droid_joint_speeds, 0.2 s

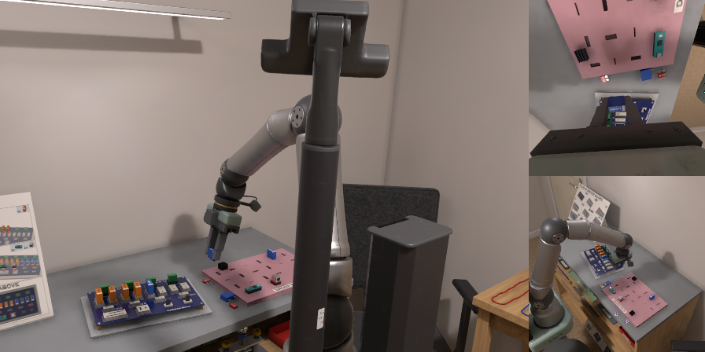R joints 36 16 27 112 10 56 79, 478 -35 100, 2 27 -96, -100 8 0, 28. Torso joints 439. Base. Camera -530 623 625, 75 -61 -25, -62 -78 4

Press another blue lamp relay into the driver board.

[-0.33, -0.05, 0.33, 0.12, 0.00, -0.29, 0.90, 1.00, 0.000, 0.000, 0.000, 0.00]
